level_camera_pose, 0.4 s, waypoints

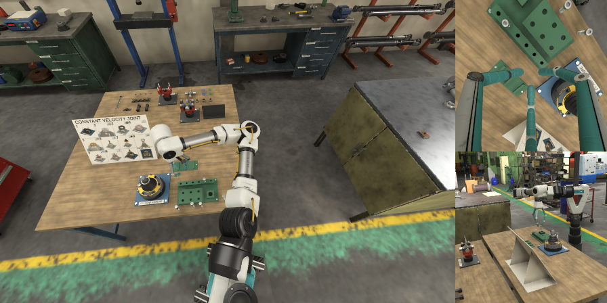R -257 827 431, 1 100 0, -91 1 -41, 32, tips 0 -23 199, 19 11 200, -20 11 200. Base. Head -76 56. Camera 989, 0 83 55, 100 0 0
R436707358501600500409501459032t500500500i500500500m500500500 B500500500 E500500

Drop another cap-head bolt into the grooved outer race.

R449709357501600500401501510032
